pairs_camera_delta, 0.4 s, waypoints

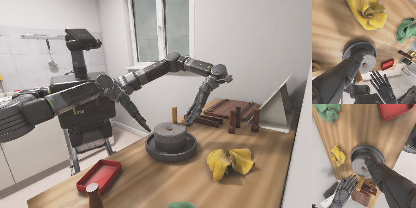R -16 15 685, 97 -9 21, 5 98 18, 30, tips 56 104 74, 27 144 97, 4 153 102, -18 145 97, -39 119 90. L 126 -4 713, -97 16 -18, -13 -97 -19, 29, tips 55 -104 75, 27 -143 97, 4 -153 102, -18 -145 97, -40 -122 87. Base. Camera 416, -7 -96 -29

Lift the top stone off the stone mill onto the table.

R: position x=+28 y=+21 z=+13 rotation rx=-0.3 ry=-0.3 rz=+0.0 thumb thumb_x=+0 thumb_y=+0 thumb_z=+0 index index_x=+0 index_y=+0 index_z=+0 middle middle_x=+0 middle_y=+0 middle_z=+0 ring ring_x=+0 ring_y=-1 ring_z=+1 little little_x=+0 little_y=+2 little_z=-3 | L: position x=-25 y=+28 z=+3 rotation rx=+0.0 ry=+0.2 rz=-0.3 grip=+1 index index_x=+0 index_y=-1 index_z=-1 middle middle_x=+1 middle_y=+1 middle_z=+1 ring ring_x=+0 ring_y=+0 ring_z=+1 little little_x=-1 little_y=-2 little_z=-3 | base forward=-1 left=+0 turn_left=+0.0
